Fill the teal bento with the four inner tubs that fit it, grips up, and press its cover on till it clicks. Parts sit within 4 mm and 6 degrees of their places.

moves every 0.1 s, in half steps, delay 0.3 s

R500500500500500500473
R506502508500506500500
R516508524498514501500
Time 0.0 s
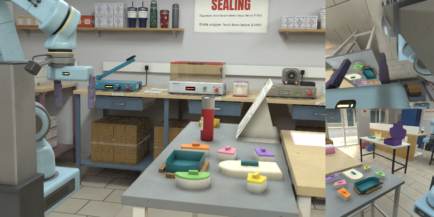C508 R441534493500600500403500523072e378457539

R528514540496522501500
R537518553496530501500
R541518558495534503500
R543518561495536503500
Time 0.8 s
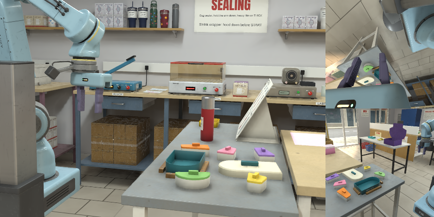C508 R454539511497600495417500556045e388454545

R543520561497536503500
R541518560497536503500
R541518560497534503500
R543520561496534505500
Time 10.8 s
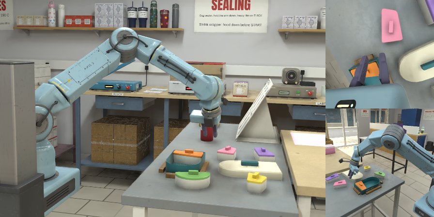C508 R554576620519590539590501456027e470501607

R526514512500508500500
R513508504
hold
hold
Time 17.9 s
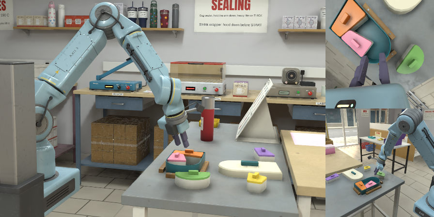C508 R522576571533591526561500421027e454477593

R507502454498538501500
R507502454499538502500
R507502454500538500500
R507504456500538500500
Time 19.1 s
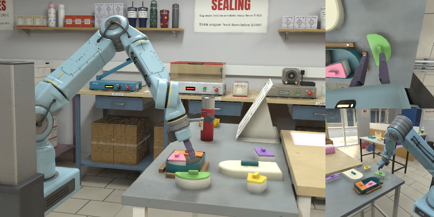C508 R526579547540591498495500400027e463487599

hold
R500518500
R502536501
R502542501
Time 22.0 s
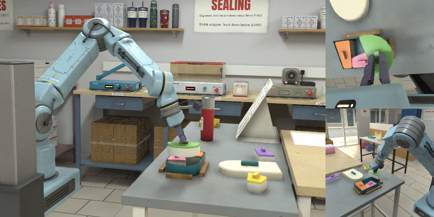C508 R520573576540591494485500401011e442488621

hold
R500516500
R500534500500502500500
R500536500
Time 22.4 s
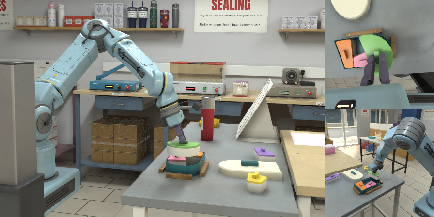C508 R520573577540591494485500401011e442488621

R500530500
R500530500
R500534500
R498532499500504500500
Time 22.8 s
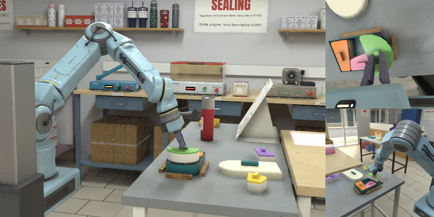C508 R520580577540591494484500401011e445491622

R497528497500510500500
R499520498
R500512500
R500506500
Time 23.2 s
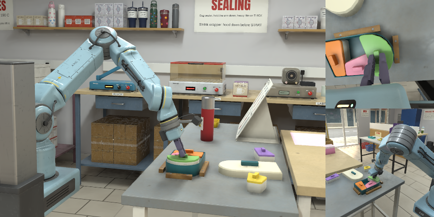C508 R519587576540592493482500402011e448496624

hold
hold
R500500500500500500510
R500500500500500500505
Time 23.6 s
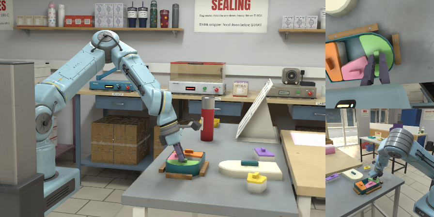C508 R519589576540591492479500402011e449497625

hold
hold
hold
hold
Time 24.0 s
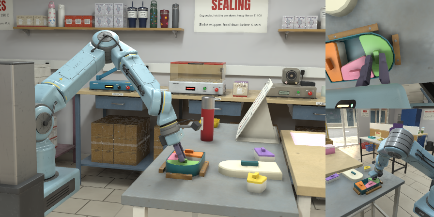C508 R519589576540591492479500402016e449497625

R501478498500500500504
R504454495500502500500
R525442480500506500500
R550448465500510500525
R572466448499512498500
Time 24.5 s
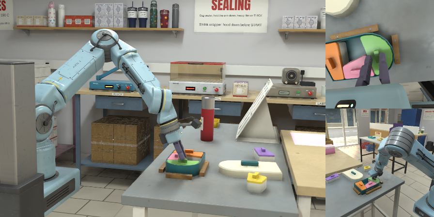C508 R520583575540591491478500402020e447494624

R580484442499514498500
R587494438499516498500
R585498438499516498500
R585500440499516498500
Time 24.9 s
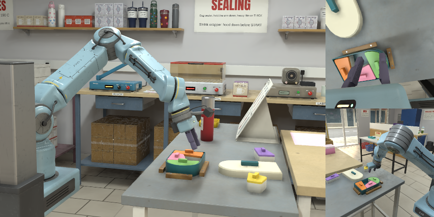C508 R534576566540591488470500404045e456497618

R587502438499516498500
R583504439499516498500
R575506445501514498500
R566508453499512498500
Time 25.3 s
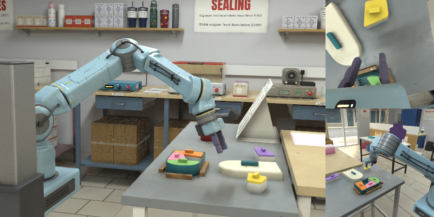C508 R553576553539590482459499409045e472507610

R553508463499510496500
R536508477
R523508484501504498500
R511506493
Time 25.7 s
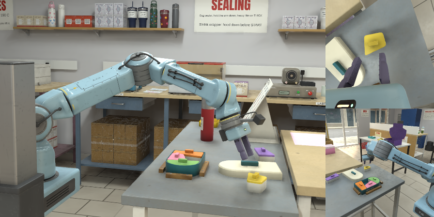C508 R567578543538590478450500413045e484517601

hold
R500500500
hold
R500504500
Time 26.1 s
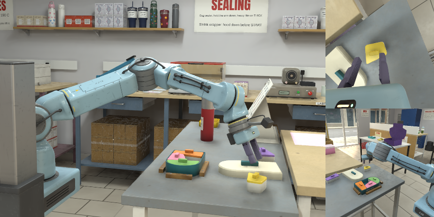C508 R570579540538590477449500414045e486520598

R501518502500498500500
R505534504
R503542503
R501540502
R501530502
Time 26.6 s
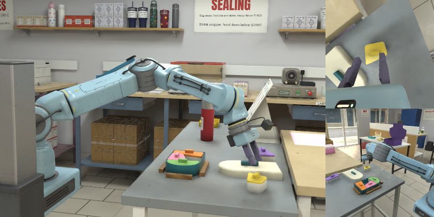C508 R570583541538590478449500414045e487522598

R501520502501500498460
R501512504501500498460
R501504504500500500460
R501500502500500500465
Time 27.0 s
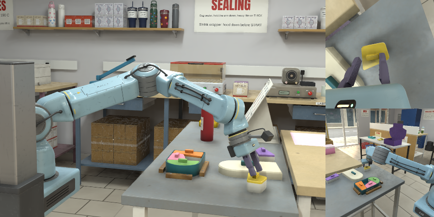C508 R571590541539590478449501414044e488525599

hold
hold
hold
hold
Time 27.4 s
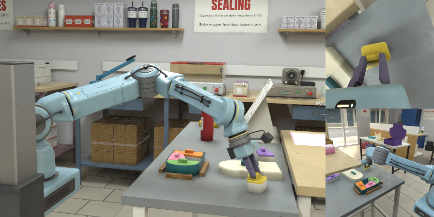C508 R571590542539590478449501414029e488526599

R500476500
R496450505500498500500
R479430523500494500500
R462426543500492500500
R444442563500488500500e442446556
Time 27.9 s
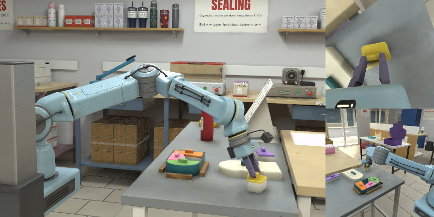C508 R571587542539589478449501414029e487523599

R434468574499486502500e433454564
R430488581499486502500
R428496583500486500500
R428500583500484500500
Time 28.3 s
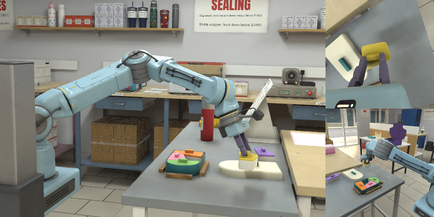C508 R561574552541589481456501410029e475510610

R425502584499484502500
R428502583499484502500
R434502576500486500500
R443504565502488501500
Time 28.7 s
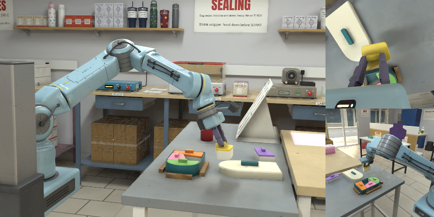C508 R546573570543589486467501406029e458502622

R454504551502490501500
R466504536500494500500
R478504525500496500500
R490502512
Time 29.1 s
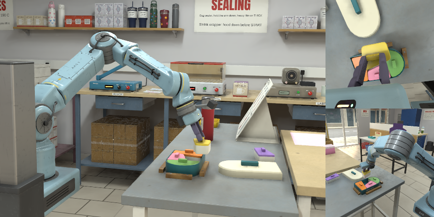C508 R532573585544589490477501403029e444497628

hold
hold
hold
R502518501501500504500
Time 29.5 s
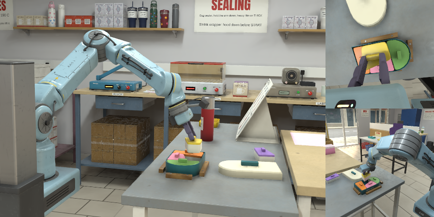C508 R528574590544589492479501402029e440497630

R502534501500498506500
R502538499
R499530498
R498530499
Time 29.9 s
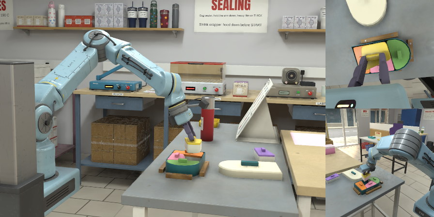C508 R528576590542590492479501402029e442498630

R499532502
R499532502
R500530500
R500522500
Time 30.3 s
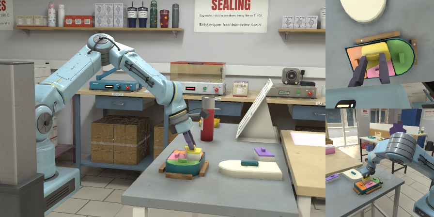C508 R528583589542591492480501402029e445502631

R500512500
hold
R500502500
hold
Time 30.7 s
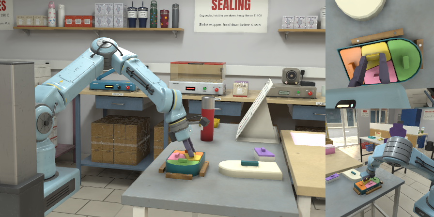C508 R528589590542591492480501402029e447504631

R500502500
R500502500501500502510
R500502500501500502506
hold
hold
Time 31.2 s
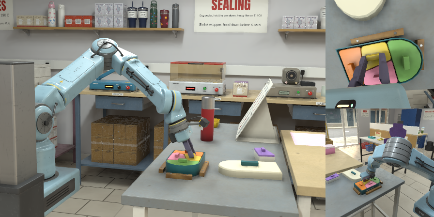C508 R528589590541591492480501402032e447504631

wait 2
R501478498500500500504
R505458497
R531452493499498498500
R564462488498496499492
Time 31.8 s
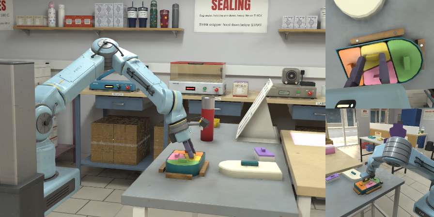C508 R528589589541591492480501402035e447503631

R590476485500496500500
R596490485501494498500
R601498484499494498500
R599500483499494498500
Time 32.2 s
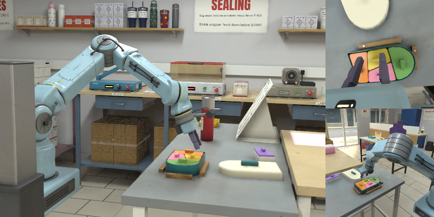C508 R537580588542591493482500402035e453503626

R596502485499494498500
R590504485501494498500
R574510489501494498500
R559510490
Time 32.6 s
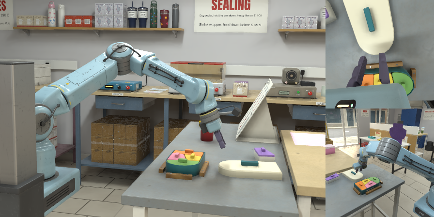C508 R559579585543590494486500401031e468511618

R541510495501496498500
R526510497
R513506500
hold
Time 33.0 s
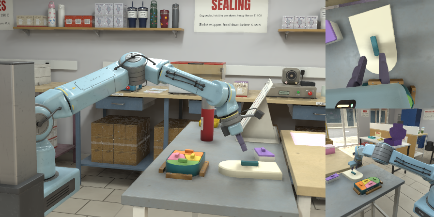C508 R574581582543590495489500401031e478518611

hold
hold
R501518502
R501536504
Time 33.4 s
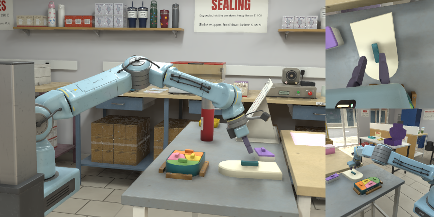C508 R576582582544590496490500400031e479520610

R501546504
R501538502
R500530500
R499520502501500498469
R499512504
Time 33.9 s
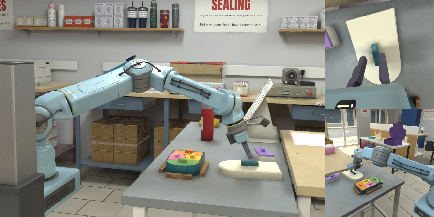C508 R576589583544590496490500400031e480524611

R501504504
R501500502
hold
hold
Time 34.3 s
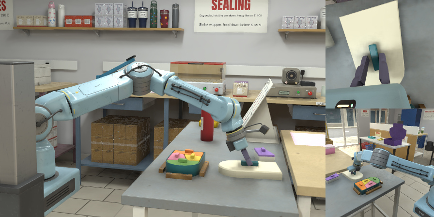C508 R576593584545589496490501400016e480525612

hold
hold
R498474499500498500500
R496448501500494500500
